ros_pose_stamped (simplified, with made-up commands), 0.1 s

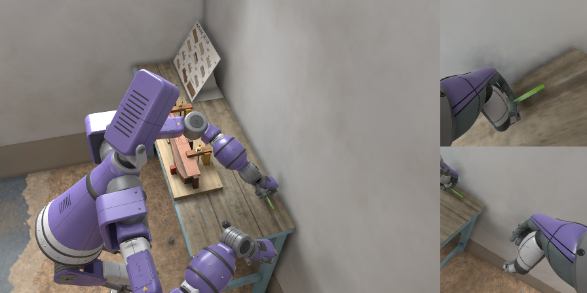R 452 -371 972, 1 0 -100, 100 -1 1, 44, tips 15 17 124, 24 76 125, 6 76 125, -10 40 66. L 668 -26 789, 0 0 -100, -100 -10 0, 0, tips 18 -36 106, 19 -55 108, 6 -44 69, -10 -41 61. Base. Camera 63 -860 2107, 28 64 -72, 94 -33 7
right_pose: {position: {x: 0.4520, y: -0.3708, z: 0.9724}, orientation: {x: 0.709, y: 0.705, z: 0.002, w: 0.001}}
right_gripper: {position: 0.0441}
right_thumb: {thumb_x: 0.0147, thumb_y: 0.0170, thumb_z: 0.1242}
right_index: {index_x: 0.0236, index_y: 0.0762, index_z: 0.1252}
right_middle: {middle_x: 0.0061, middle_y: 0.0759, middle_z: 0.1253}
right_ring: {ring_x: -0.0099, ring_y: 0.0405, ring_z: 0.0656}
left_pose: {position: {x: 0.6684, y: -0.0260, z: 0.7889}, orientation: {x: -0.741, y: 0.672, z: 0.000, w: 0.000}}
left_gripper: {position: 0.0000}
left_thumb: {thumb_x: 0.0177, thumb_y: -0.0362, thumb_z: 0.1061}
left_index: {index_x: 0.0189, index_y: -0.0546, index_z: 0.1082}
left_middle: {middle_x: 0.0064, middle_y: -0.0437, middle_z: 0.0690}
left_ring: {ring_x: -0.0099, ring_y: -0.0411, ring_z: 0.0614}
base: {forward: 0.0000, left: 0.0000, turn_left: 0.000}

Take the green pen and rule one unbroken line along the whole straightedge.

right_pose: {position: {x: 0.4519, y: -0.3707, z: 0.9726}, orientation: {x: 0.709, y: 0.705, z: 0.002, w: 0.001}}
right_gripper: {position: 0.0442}
right_thumb: {thumb_x: 0.0148, thumb_y: 0.0167, thumb_z: 0.1243}
right_index: {index_x: 0.0236, index_y: 0.0763, index_z: 0.1252}
right_middle: {middle_x: 0.0061, middle_y: 0.0760, middle_z: 0.1253}
right_ring: {ring_x: -0.0099, ring_y: 0.0405, ring_z: 0.0651}
left_pose: {position: {x: 0.6615, y: -0.0256, z: 0.8085}, orientation: {x: -0.741, y: 0.672, z: -0.001, w: 0.000}}
left_thumb: {thumb_x: 0.0187, thumb_y: -0.0427, thumb_z: 0.1031}
left_index: {index_x: 0.0202, index_y: -0.0481, index_z: 0.1046}
left_middle: {middle_x: 0.0063, middle_y: -0.0439, middle_z: 0.0698}
left_ring: {ring_x: -0.0099, ring_y: -0.0413, ring_z: 0.0609}
base: {forward: 0.0000, left: 0.0003, turn_left: 0.000}
